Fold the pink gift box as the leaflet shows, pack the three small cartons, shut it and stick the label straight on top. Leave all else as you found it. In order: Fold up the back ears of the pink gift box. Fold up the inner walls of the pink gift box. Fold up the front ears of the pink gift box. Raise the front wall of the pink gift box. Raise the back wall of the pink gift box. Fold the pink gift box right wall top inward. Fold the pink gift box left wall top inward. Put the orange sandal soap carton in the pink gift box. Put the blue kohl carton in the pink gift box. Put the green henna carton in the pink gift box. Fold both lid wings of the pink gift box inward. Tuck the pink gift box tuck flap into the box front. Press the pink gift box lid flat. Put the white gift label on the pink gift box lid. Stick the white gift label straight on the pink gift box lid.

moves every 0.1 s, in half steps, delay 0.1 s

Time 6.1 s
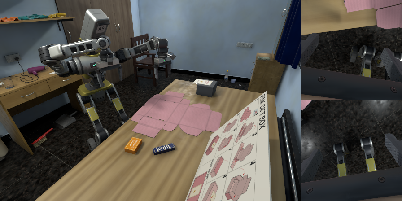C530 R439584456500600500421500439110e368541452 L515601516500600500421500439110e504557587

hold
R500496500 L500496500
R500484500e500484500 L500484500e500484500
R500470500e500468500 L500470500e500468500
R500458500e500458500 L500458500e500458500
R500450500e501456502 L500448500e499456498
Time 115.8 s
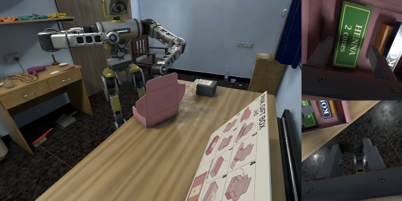C530 R462577439514599492421506440040e383522440 L507619444503599483417493445063e541551514

R553460436489430462500 L528400529496512500500e552452535
R555458432489428462500 L554412543493522501468e566454559
R556458430489428462500 L574420545490534501500e569460578
R554462434490428460500 L582424538487542502500e562460586
R549470440490428460500 L587432524484554500500
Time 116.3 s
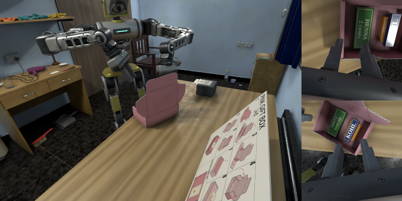C530 R476566421549587505479518404030e380526440 L519594454499597476408490463031e555539526

R544478449489430462500 L587440511481566501500
R540488460488432464500 L576454498478570502500
R531498472490436465500 L563468489477570501500
R521504482491448470500 L548482483478574499500
R514506492494464478500 L537488477475578500500
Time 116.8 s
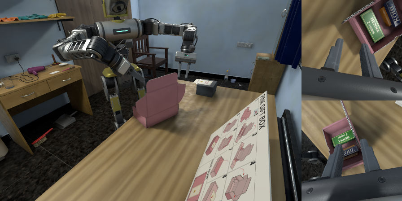C530 R487562410564568536544506410030e397533439 L539581454479591465404487525031e564534544

R506504497495480488500 L525494475475578500500
L515498472475576500500
L505500478479562500500
L500500484485544499500
L499500493492524498500
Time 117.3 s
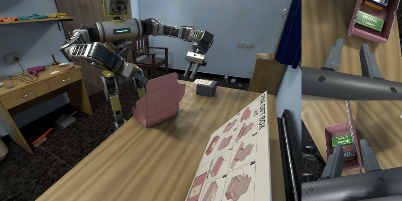C530 R488563410564564543555500417030e405534440 L544580448455583468439498579031e562538538

hold
hold
R513514509 L490518493
R528530520 L479538484e492510489
R544544528 L469558478e487518482
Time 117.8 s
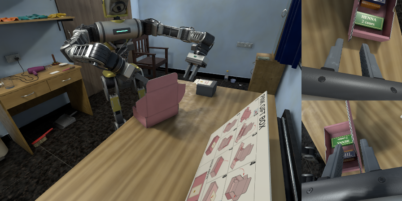C530 R490565411564564542555500417030e405535440 L543582446454583469445500583031e560539535

R549548531 L467562477
R540542526 L472552480
R527528517500500500470 L480534487500500500470
R513514509 L490518493
hold
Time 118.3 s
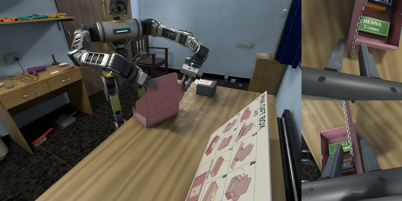C530 R500575418564564543555500417016e410541442 L536595442453583469445500583010e556544530

hold
R500500500498500499500
R499500502485500490500e467504493
R496502503469500481500
R494504506456500472500
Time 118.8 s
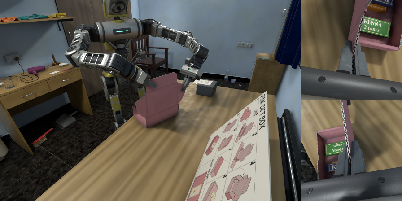C530 R500575418567564537555491417002e407541442 L536595441453583469445500583002e556544530

R493504508446500466500
R493506508443500462500
R494508506441500461500e426536519
R495508504440500460500
R495510504441500461500
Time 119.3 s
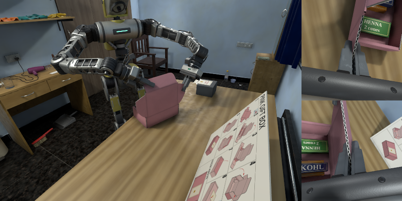C530 R498576421588546505540431440002e383552445 L536595441454583469445501583002e556544530

R495510504441500461500
R498510504443498462500
R499510502448500465500
R499508502458500473528
R500504500475500484500
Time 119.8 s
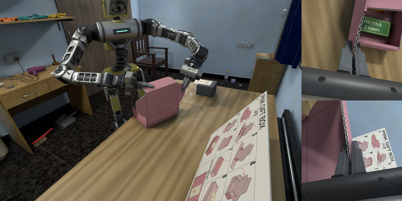C530 R497579422598517491514403479002e377567455 L536595441454583469445500583002e556544530

hold
R500504500
R496502500504500502500
R470490502518500512500
R441478500535500524500e432408454
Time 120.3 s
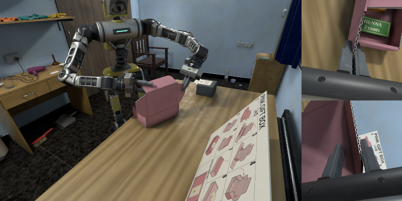C530 R496579422599513490511402483031e378573460 L536595441454583469445501583002e556544530

R428480486547504535500e437390452
R433492473551506544500e464402462
R448504458553508549500
R461516449552510551500
R471520445551510553500
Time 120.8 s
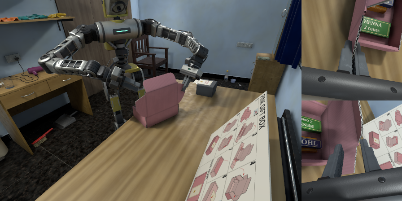C530 R480576415586551499542429443030e367550449 L536595441454583469445500583002e556544530

R474522447548510554500
R483526456546510550500
R491532466545510547500
R505538482540508540500
R518540496530506532500
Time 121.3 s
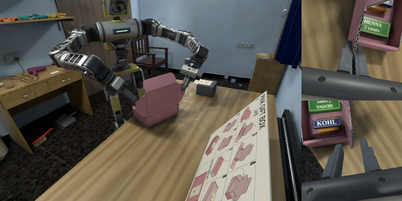C530 R475583403556580523556484418030e389540440 L536595441454583469445500583002e556544530

R517530502517502518500
R506514501505502507500
R499502497
R499500497500500500500
hold
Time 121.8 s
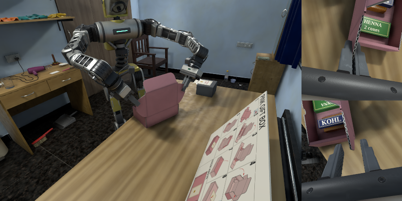C530 R478588403547583531555500416030e405539441 L536595441454583469445500583002e556544530

hold
R510518507
R518534512
R520536513
R515528510500502500470
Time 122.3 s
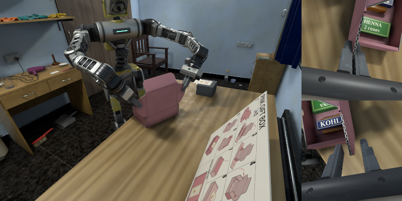C530 R481594405547583531555500417030e407542442 L536595441454583469445500583002e556544530

R510514507
hold
hold
R500502500500502500500e495494497 L499502502500498500500
R498502504498514499500 L497502505498488499500
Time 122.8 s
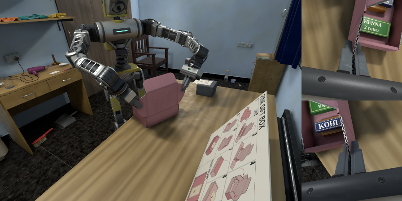C530 R482595406547583530554500416002e407542442 L536595441454583469444500583002e556544530

R495502509496528498500 L493502508496474498500
R492502514495544497500 L490502510495456497500
R492504519496556495500 L488504514495444497500
R493504521496560495500 L485504515494438499500
R493504521497560494500 L483504514494438499500
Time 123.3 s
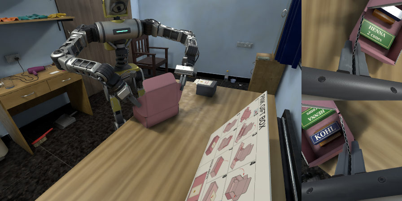C530 R480595409557582507520495402002e389544441 L533595444470582451419505558002e561544541

R497506521498562495500 L483506511493438501500
R499506522499562493500e473508508 L481506510493438501500
R500506521499562493500e490526510 L481506506492438502500
R504508518500562491500 L480506503492438502500
R507508517500564491500 L481506501491436504500
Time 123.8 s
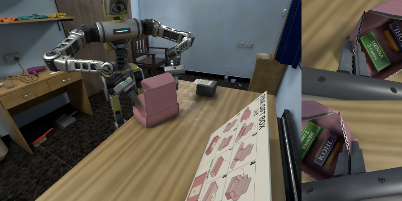C530 R480596415558576471463493407002e378546444 L528596447504576436400507503002e561547546

R509508516501564489500 L482506499488436505500e467542457
R510508515502564488500 L481506497488436505500e460540449
R511508513500564487500 L482506495488438505500
R506514515490550481500 L484512500478450499500
R497522519476530473500 L485520510466470488500
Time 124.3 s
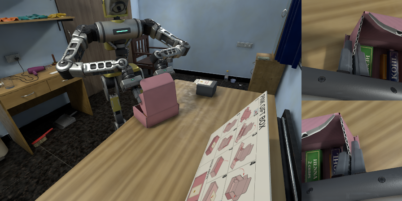C530 R482597420540569439417500444002e387558447 L523597447539569439416500446002e552559534

R489530521463514468500e480554537 L485528519456486476500
R486536522454506468500e474554543 L486534522453494470500
R486534517458502473500e481546540 L490532518458498473500
R492526511469500481500 L493524512470500479500
R495516504485500490500 L497514505485500490500
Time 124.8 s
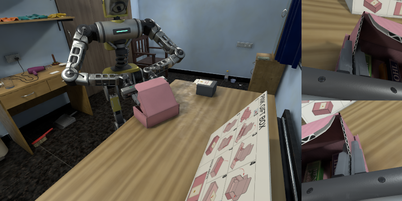C530 R480604426549527417413505451002e384573458 L519604452556527422420494440002e543573538

hold
L500500500500500500500
hold
hold
R498504499500500500528
hold
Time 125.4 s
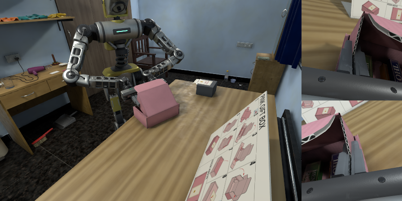C530 R479605426549524416413506451002e384574459 L519605452557524421420494440002e542574539

R500502500
hold
R499498502
R483494518
R464486542502500501500
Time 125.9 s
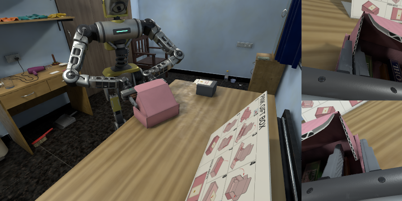C530 R479605426549524416413506451030e383574459 L519605452557524421420494440002e542574539

R447480544509486509500
R435476531518466521500e401424476
R439478512524452531500
R452482497528446536500
R467482489525450534500
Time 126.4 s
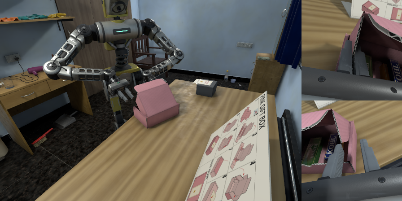C530 R464600434563545436429500430030e364561456 L519605452557525421420494440002e542574539

R479476489517454532500
R490472490510456533517
R506458489501454537500
R520446493490450543500e539414462
R532436499482448545500e561416458
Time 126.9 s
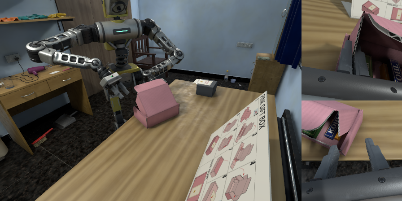C530 R461591431563571470467489406047e356535450 L519605452557525421420494440002e542574539

R542434502476450544500
R555438512473452545500
R569450524472454544500
R588470543473464538500e641444479
R601490557475474530500
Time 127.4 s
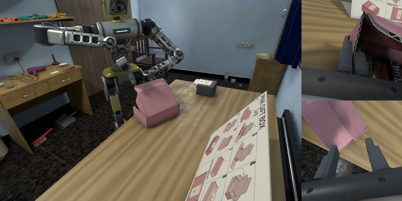C530 R476576435542587475520464409047e379515441 L519605452557525421420494440002e542574539

R607500563476480528500
R605506562478482524500
R592522557480482521500
R573536546484486516500e609506539
R542542527491492509500
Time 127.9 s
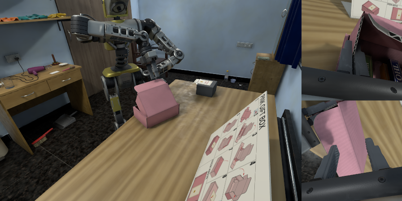C530 R504580452526589462547454425047e426510447 L519605452557524421420495440002e542574538

R515536510 L500500500500500500528
R500522500
hold
hold
L498500504
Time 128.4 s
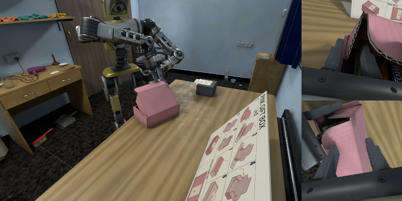C530 R506585453526588461548453426047e429512448 L519605452557524421420495440030e542574539

L486492529e503500506
L478486557502500505500e511498522
L489490567512506525500e534484546
L510498562523514542500e561458567
L530506541528518554500e573434576
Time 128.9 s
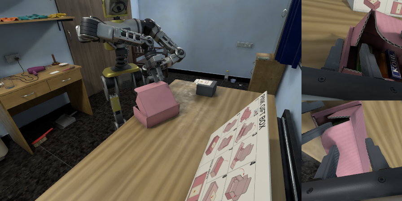C530 R506585453526588461548453426047e429512448 L516603464550536421419488443030e546573544

L541512517530518557520e569418569
L545514493532518554500
L546512475531520548500
L545510459530518541500
L540510447527516535500
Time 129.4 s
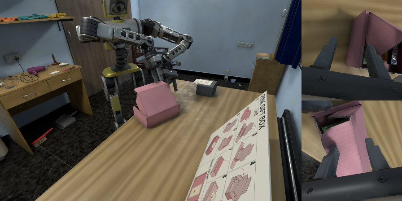C530 R506585453526588461548453426047e429512448 L527606464511572432421464450050e562553559

L537510440524516531500
L537514436524516531500e492492443
L535514432522516530500e478520436
L517524434517516532500e467534430
L502534437510516533500
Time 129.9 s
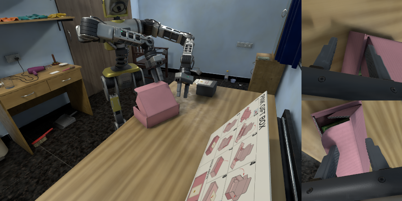C530 R506585453526588461548453426047e429512448 L538610445475583451427450453050e559550542

L493538437503514531500
L469542444501512528500
L442544455500510525500
L444536469500506516500
R500502500 L463522484500502509500
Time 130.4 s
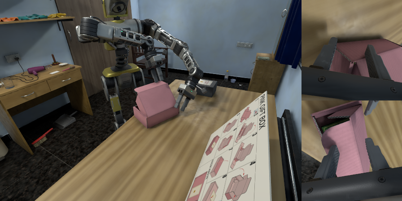C530 R506585453526588461548453426047e429512448 L529620432451575456437435459050e547558526

R498510504 L482510495
R496520507
R495530509
R495536509
R496542507
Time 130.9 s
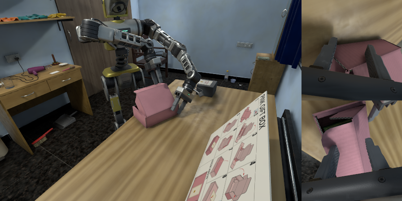C530 R505589455526588461548453426047e430514448 L526622430449574456438433460050e543561523

R499546502
R505548491
R511546483
R514538478
R515530476498500499496
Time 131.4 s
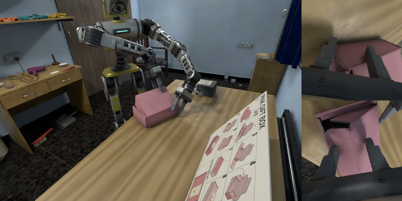C530 R506602453525589461548454426047e432523448 L526622430449574456438433460050e543561523

R509524484e509510505
R503524495
R500526500500500500497
R497530501502500501506
R495526504511500508500
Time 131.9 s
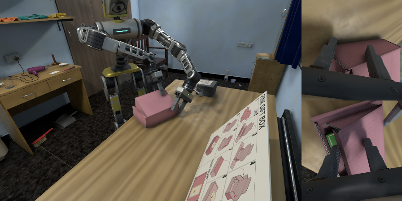C530 R507608452526588461548453426051e433526449 L526622430449574456438433460050e543561523

R493520508525500516505
R492516511532500520500
R492516511532500520504
R491518513530500521500
R493516512528500520500
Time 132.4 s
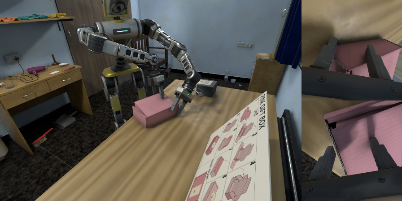C530 R505611455512598482553478418061e433529449 L525622430449574456438433459050e543561523

R494514511527500517500
R497512505523500512500 L501500498
R498508504514500508500
hold
hold
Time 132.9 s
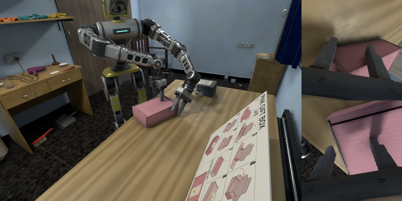C530 R504614456501600499555499416061e436535451 L526622430449574456438433459050e543561523

R499476502e504480497 L517484498
R495448497502502501500 L538466498
R464432474500510500500 L555440512
R430432453502518501500 L561424531500502496500
R410434440500518500500 L565430551493512476500e567456566
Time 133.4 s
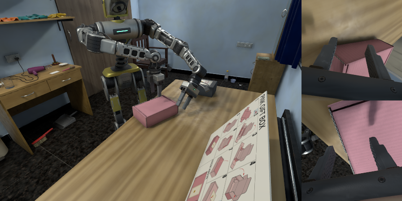C530 R499603453500600500550500414060e432529448 L535612432449574456438433459050e546557524

R405442437500516500500 L563450568486522451500
R403446436502514501500e402458474 L550472575482530438500
R402446433502512501500 L534486571480532432500
R402448433499512502500 L522496569479532429500
R407454436499512502500 L512502566479532429500
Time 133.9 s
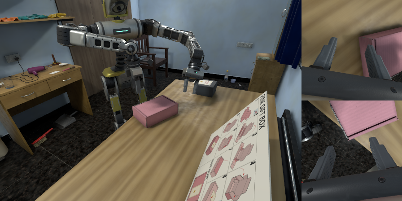C530 R473587435501600500538500407060e405517439 L548603450481586452406471485050e562546546

R429464450500510500500 L506506565479534429500
R453476465502508501500 L501508562479534429500
R476490482 L499508561479532429500
R492498493499502502500 L496506562479532429500
R500500500 L496502562478532431500
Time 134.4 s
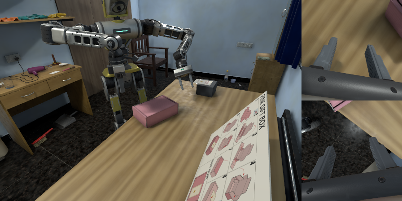C530 R458580425500600501531500405060e388515439 L549604468519574436408536514050e565543565

L497498560478530431500
L498496563478530431500
L498494563478532431500
L499488565478532431500
L496484566478530431500
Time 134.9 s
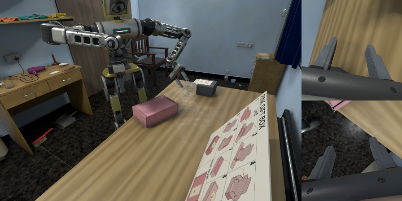C530 R458580425500600500531500405060e389515439 L548604486535541416455586523050e563544582

L497484555483526443500
L497488539488520459500
L500492521492510477500
hold
hold
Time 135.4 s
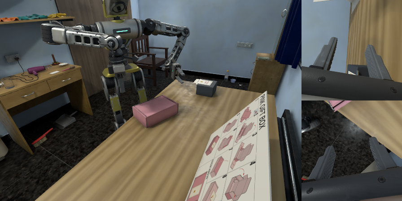C530 R458580425500600500531500405060e389515439 L547601497531517407495598517050e561541590

hold
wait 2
B497500508
B492500523
R501498503 B486499541
R502498504 L500500504 B482499554
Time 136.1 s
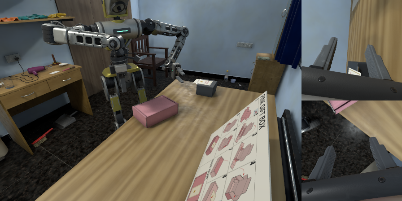C530 R461580427500600500534500406060e391515439 L548601501534518408494598517050e559542595

B479499561
L500500503 B480499560
R500500500 B483499552
Re502492501 B488500537
L501500496 B494500518
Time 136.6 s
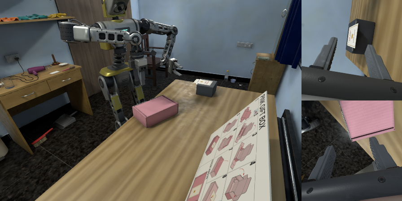C530 R481580443500600500553500415060e410515440 L550601535553517417491598515050e541541628

R500500497 L501500496
R497502497 L500500494
hold
hold
L517508483
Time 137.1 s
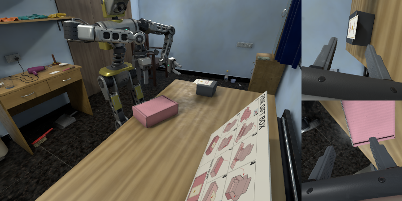C530 R484580446500600500555500417060e413514441 L550601539555518419490598514050e538542632

L536516463500500500480
L556524443500502500500
L567530434
L556526443
L538520461
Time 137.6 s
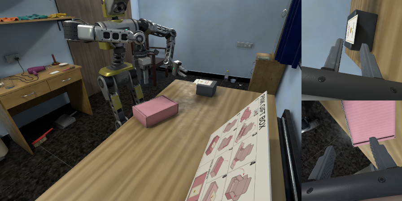C530 R484580446500600500555500417060e413514441 L563607526555517418490599514030e541550624

L518510481
hold
L501502501
hold
L501502499
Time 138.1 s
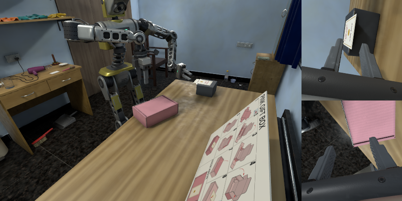C530 R484580446500600500555500417060e413514441 L566609522555517418490598514030e541552622

L511504483
L522506466
L530510451
L536510449e511518455
L529508459
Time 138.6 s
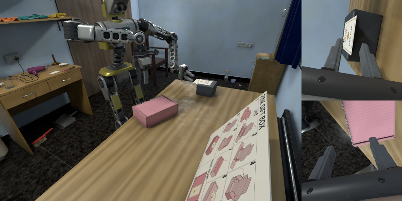C530 R484580446500600500555500417060e413514441 L572611514555517418490598514030e543556614

L518506473500500500470
L507504487
L503500497
hold
hold
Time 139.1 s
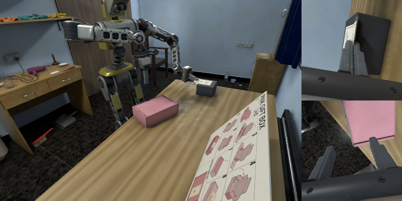C530 R484580446500600500555500417060e413514441 L575610509555516418491599513000e543557611

L497500503
L490490507
L482472513
L475456517
L471452519
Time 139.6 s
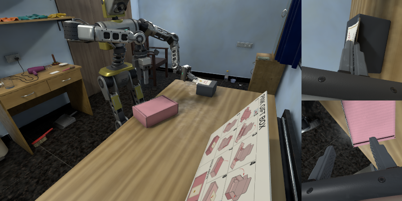C530 R484580446500600500555500417060e413514441 L572606511555517418490598514000e543553615

L469452520
L471458519
L475466515
L486482509
hold
